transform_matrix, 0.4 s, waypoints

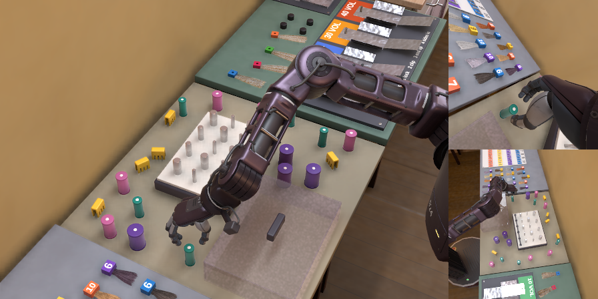R 597 9 84, 0 0 -100, 100 -5 0, 35, tips 12 16 105, 20 63 105, 5 63 105, -8 34 55, -18 33 50. Base. Camera 492 725 1049, 4 -71 -70, -100 -4 -1
matrix: 0.055 0.998 0.002 0.597 0.998 -0.055 0.001 0.009 0.001 0.002 -1.000 0.084; gripper: 0.035; thumb: 0.012 0.016 0.105; index: 0.020 0.063 0.105; middle: 0.005 0.063 0.105; ring: -0.008 0.034 0.055; little: -0.018 0.033 0.050
base: 0.000 0.000 0.000

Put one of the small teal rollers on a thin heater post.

matrix: 0.053 0.999 0.002 0.599 0.999 -0.053 0.001 0.008 0.001 0.002 -1.000 0.055; gripper: 0.033; thumb: 0.013 0.019 0.105; index: 0.020 0.061 0.105; middle: 0.005 0.061 0.105
